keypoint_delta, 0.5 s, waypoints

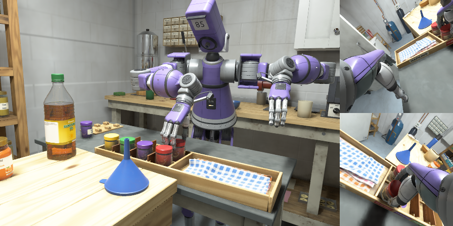R 36 254 806, 0 100 0, -55 0 -84, 62, tips 15 8 124, 21 85 125, 3 85 125, -13 80 122. L 365 171 823, -3 100 -8, 39 9 92, 96, tips 15 12 123, 21 -106 124, 4 -106 125, -12 -107 121. Base. Camera 333, 0 18 98, 100 -3 0

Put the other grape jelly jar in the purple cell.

R500494500503500504498499496t500499500i500500500m501501500r500507500 L500500500t500500500i500500500m500500500r500500500
